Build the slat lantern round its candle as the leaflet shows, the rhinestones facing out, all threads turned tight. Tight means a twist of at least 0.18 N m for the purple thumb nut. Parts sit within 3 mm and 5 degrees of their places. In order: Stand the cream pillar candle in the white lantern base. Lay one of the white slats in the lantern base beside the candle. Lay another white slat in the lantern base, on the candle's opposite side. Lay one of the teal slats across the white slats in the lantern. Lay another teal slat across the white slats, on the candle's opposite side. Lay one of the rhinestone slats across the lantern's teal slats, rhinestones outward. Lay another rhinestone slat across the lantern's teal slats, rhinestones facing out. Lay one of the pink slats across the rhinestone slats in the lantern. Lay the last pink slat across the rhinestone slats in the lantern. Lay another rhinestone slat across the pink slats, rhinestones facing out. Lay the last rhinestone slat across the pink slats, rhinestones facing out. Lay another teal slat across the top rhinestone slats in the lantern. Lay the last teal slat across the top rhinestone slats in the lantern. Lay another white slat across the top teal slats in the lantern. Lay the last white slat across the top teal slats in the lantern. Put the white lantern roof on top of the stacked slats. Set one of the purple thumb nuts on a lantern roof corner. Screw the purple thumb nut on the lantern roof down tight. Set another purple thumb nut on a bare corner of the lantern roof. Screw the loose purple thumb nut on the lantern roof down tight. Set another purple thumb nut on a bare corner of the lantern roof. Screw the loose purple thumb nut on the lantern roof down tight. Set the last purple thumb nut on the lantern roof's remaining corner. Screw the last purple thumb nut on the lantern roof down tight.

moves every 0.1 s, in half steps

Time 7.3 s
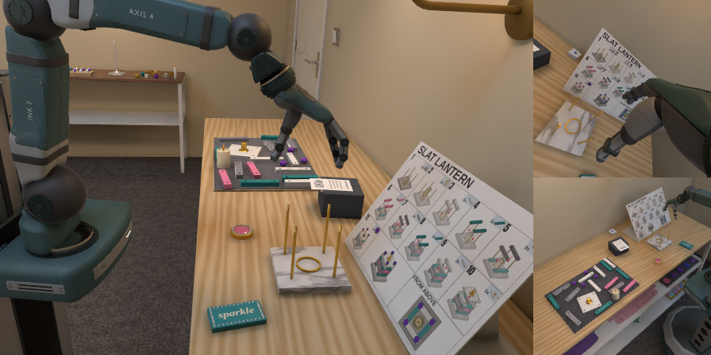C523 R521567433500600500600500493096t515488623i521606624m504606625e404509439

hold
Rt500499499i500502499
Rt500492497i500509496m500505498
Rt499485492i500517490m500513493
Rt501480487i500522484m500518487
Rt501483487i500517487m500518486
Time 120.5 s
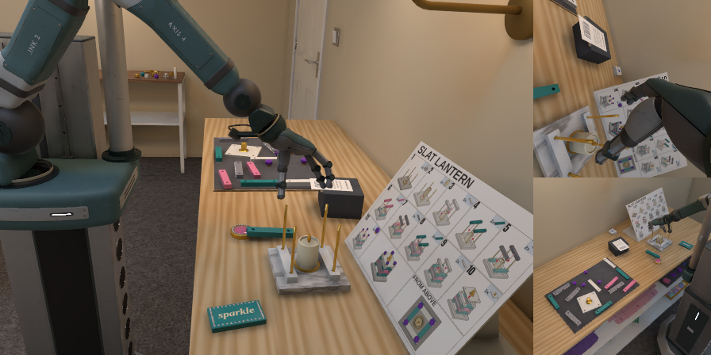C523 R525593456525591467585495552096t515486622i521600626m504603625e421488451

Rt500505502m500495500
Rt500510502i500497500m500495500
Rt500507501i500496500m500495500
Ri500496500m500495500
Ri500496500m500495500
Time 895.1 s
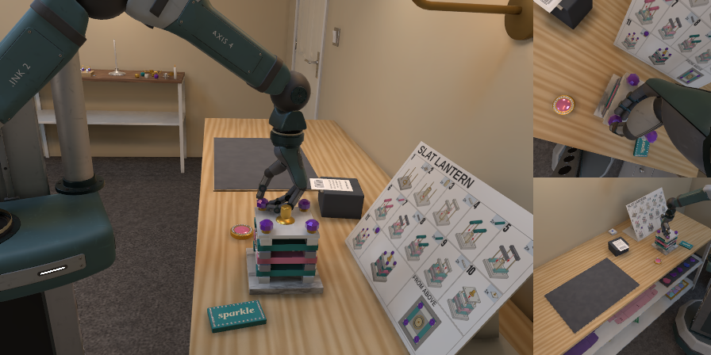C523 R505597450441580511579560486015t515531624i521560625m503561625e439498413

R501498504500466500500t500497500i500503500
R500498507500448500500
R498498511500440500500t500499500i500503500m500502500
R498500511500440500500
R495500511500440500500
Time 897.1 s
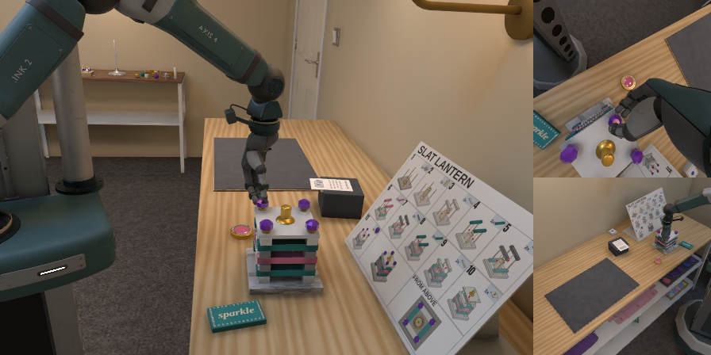C523 R500597452525580446467560573022t515528624i521565625m504566625e434496420

R489500491500418500500
R488500486500398500500
R490498483500390500500
R493500480500390500500
R496500481498390501500
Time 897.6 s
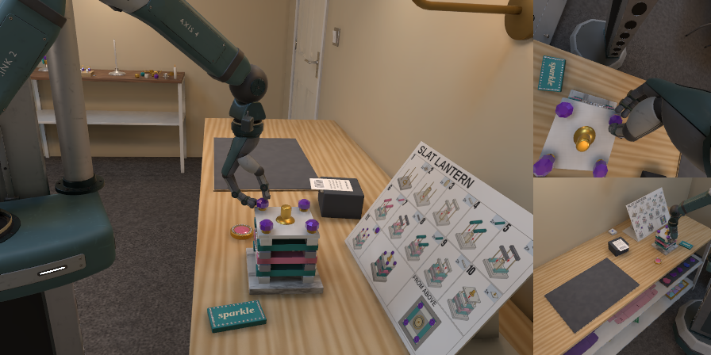C523 R499597450559580487422561518022t515528624i521565625m504566625e427491416

R500500483498398501500
R502500489500438500500
R500500497500478500500
hold
hold
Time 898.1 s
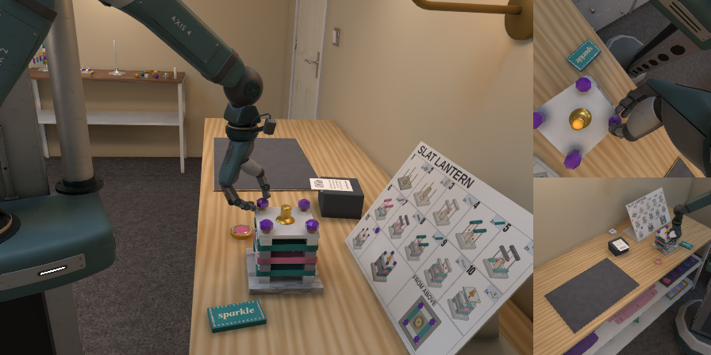C523 R499597449558580516423560479022t515528624i521565625m504566625e426489413

R504502502t500504500i500495500m500495500
R507504503
R506506501t500504500i500495500m500495500
R503504500500502500500t499500500i500499500m500499500
R504504502500504500500t500504499i500497499m500499499
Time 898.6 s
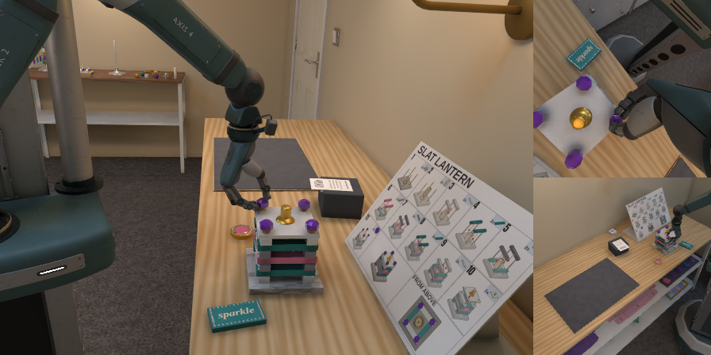C523 R500597449558580515423560480017t515530625i521562626m504562626e427489413

R504504502500508500500t501507498i500496498m500498499
R502504503500522500500m500498499
R502504506500540500500
R503502510500568500500t501505499
R505502514500592500500
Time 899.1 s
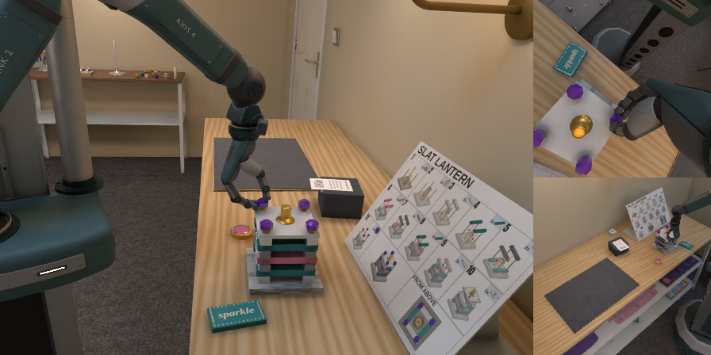C523 R500597449560580497420560504016t515531624i521562625m504563625e428491415

R506504515500606500500
R510504515500610500500
R514504512500612500500
R514502510500612500500
R517502507500614500500
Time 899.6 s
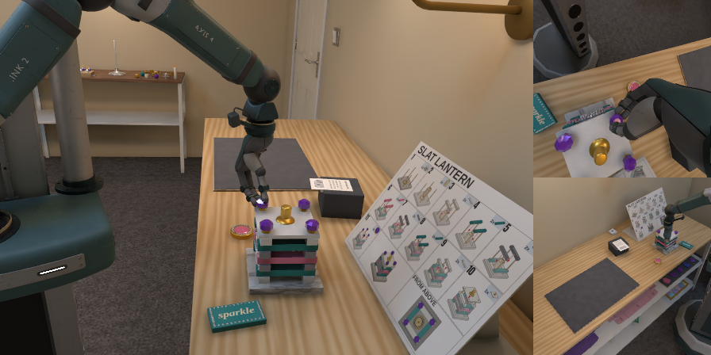C523 R501598451529580447460560569016t515531624i521562625m504563625e434496420

R520502503502618499500
R519504499500618497500
R518502494500614500500
R515502494500596500500
R510502493502574499500
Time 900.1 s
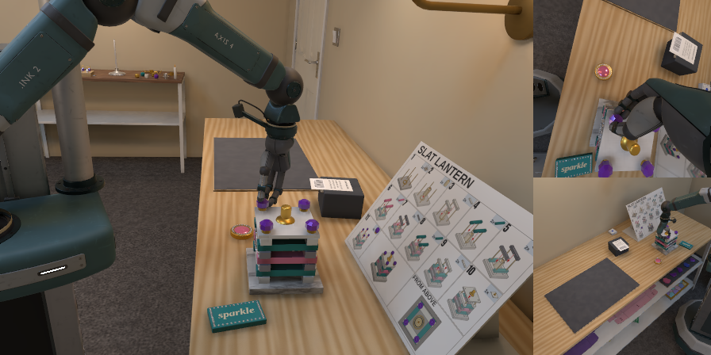C523 R503598452471580447538561570016t515531624i522562625m504562625e440500419

R507502493502564499500
R506502491500566500500
R508502487500584500500t502505499
R508502484500606500500
R504502482500618500500
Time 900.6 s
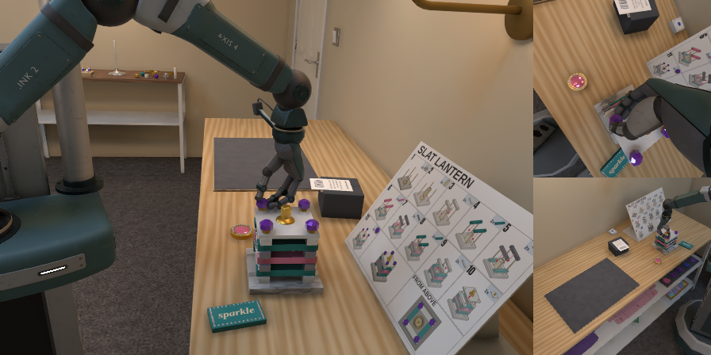C523 R504598451443580480575560526016t515531624i522562625m504562625e441500416

R502502482500612500500
R499502488500570500500
hold
R497502500500504500500
hold
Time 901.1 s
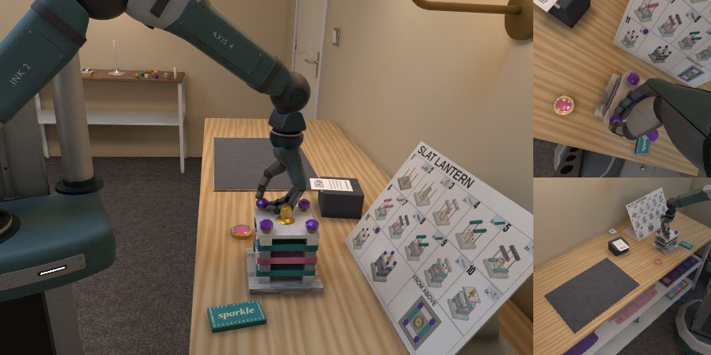C523 R504598450441580512578560484016t516531624i521561625m504562625e439498413

hold
R500500500500498500500t501504499i499498500
R501498502500496500500t500501500i500499500m500499500
R504496502500490500500t500499500i500501500m500501500
R504494502500482500500t500498500i500502500m500502500
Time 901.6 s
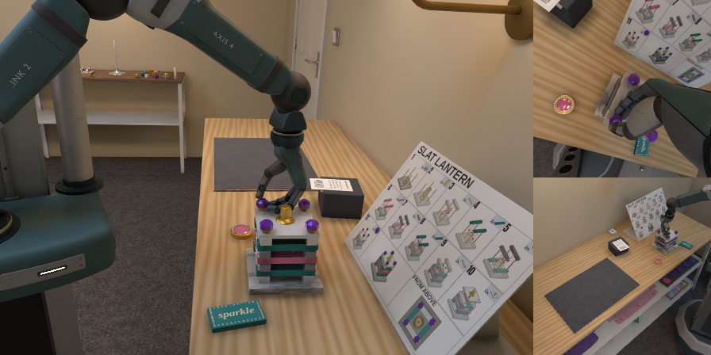C523 R504597450441580511578560485017t515530624i521562625m504563626e440498413

R502496506502466499500
R499498508500448500500m500502500
R498500511500440500500i500501500
R498500511500440500500i500501500
R497498510500440500500i500501500
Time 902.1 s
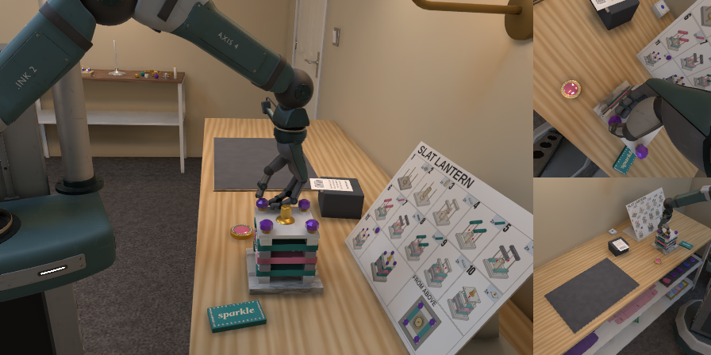C523 R505597451442580483577560522021t515529624i521564625m504565625e441500416

R494500509500438500500
R491500509500438500500
R491500509500438500500
R493500507500438500500
R492500506500438500500
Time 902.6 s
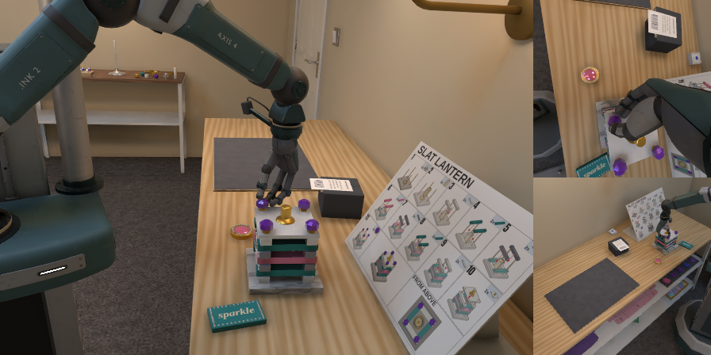C523 R504597452461580454552560561021t515529624i521565625m504565625e440501419

R489500505500438500500
R488498504500440500500
R488498501500440500500
R490500500500440500500
R488500501500440500500
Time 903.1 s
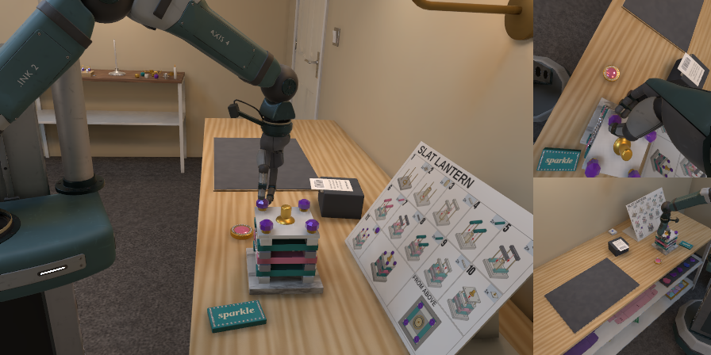C523 R502597452489580441515560578021t515529624i521565625m504565625e438499420

R488500501500438500500
R489500498500440500500
R489500495500442500500
R491498494500442500500
R491500494500436500500
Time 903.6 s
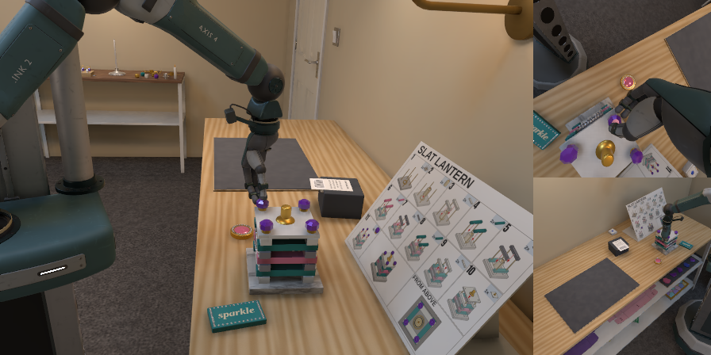C523 R500597452526580446467560573021t515529624i521565625m504565625e434496420

R489500491500418500500
R488500486500398500500
R490498483498390501500
R493500480498390501500
R498500480500390500500
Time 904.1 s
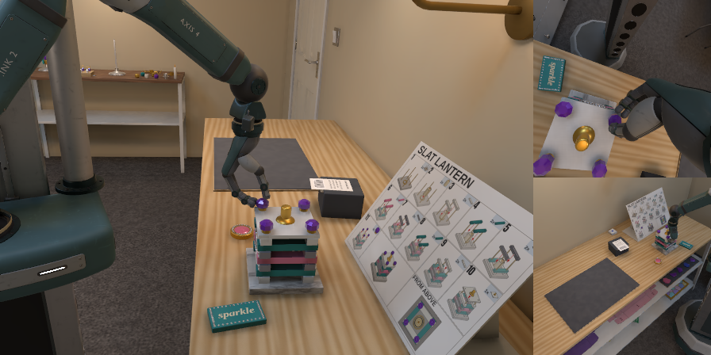C523 R499597450559580487422560518021t515529624i521565625m504565625e428491416

R500500483500400500500
R500500490500438500500
hold
R500500500500496500500
hold
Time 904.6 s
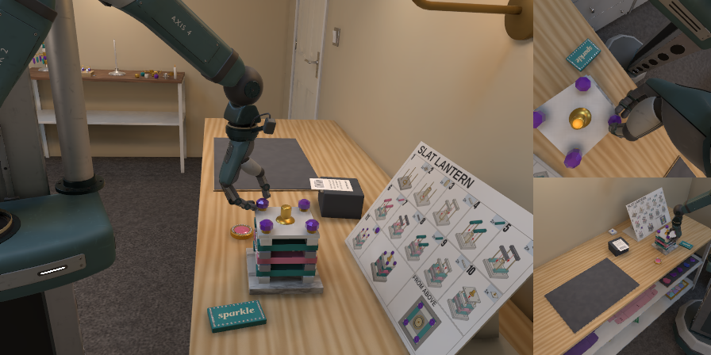C523 R499597449558580516423561479021t515529624i521565625m504565625e426489413

hold
R503502500t500504500i500496500m500495500
R506506501
R506506501500502500500t500504500i500495500m500495500
R506504501t500499500i500499500m500499499
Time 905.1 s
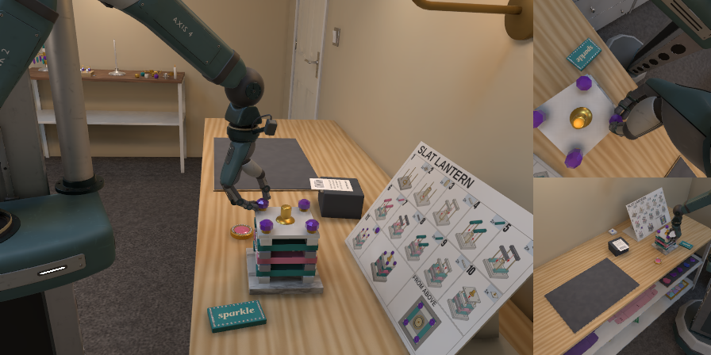C523 R500597449558580516423561480016t515531624i521562626m504562626e426489413

R503504500500504500500t500503499i500498499m500498499
R504504502500508500500t500506498i500496498
R502502503500522500500
R502502506500540500500t501506499m500497499
R503504510500568500500
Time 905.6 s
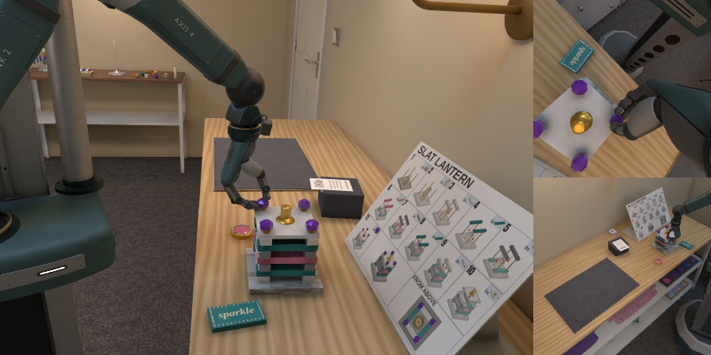C523 R500598449560580506421561493015t514532624i522561625m504562626e427490414

R503504515500592500500
R506504515500604500500
R510502515500608500500
R514502512500612500500
R515504511500614500500
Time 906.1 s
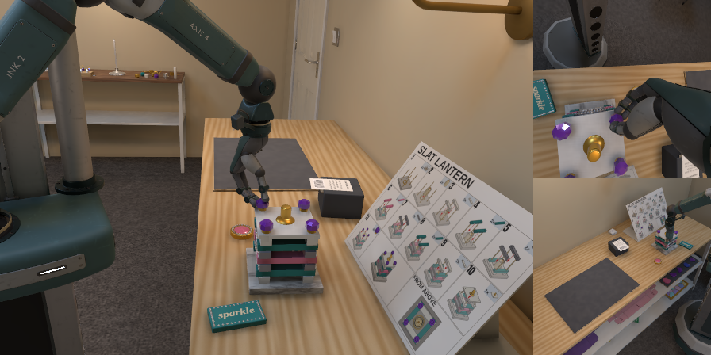C523 R500597451540580455447560560015t515532624i522562625m504562626e432495419

R517504507500616500500
R520502503500616500500
R519504499500618500500
R518504494500616497500
R514502492500596497500
